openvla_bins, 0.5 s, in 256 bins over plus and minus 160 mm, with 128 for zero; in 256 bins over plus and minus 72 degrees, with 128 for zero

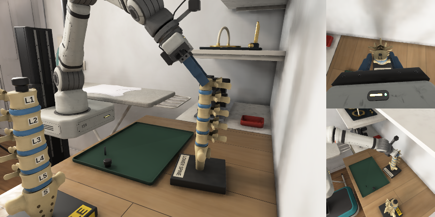R 99 -74 518, 63 77 8, -21 27 -94, 52. Camera 1163, 1 -96 -28

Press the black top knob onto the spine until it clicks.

71 116 134 133 153 124 78
